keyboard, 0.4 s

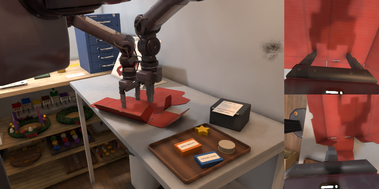R 17 334 810, -1 100 0, 58 0 81, 0. L -75 425 1004, 0 100 0, -58 0 -82, 100. Base. Camera 441, -2 36 93, 100 5 0

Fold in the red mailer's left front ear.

R> a40 f3 w66 z49 L> a42 r68 s9 x40
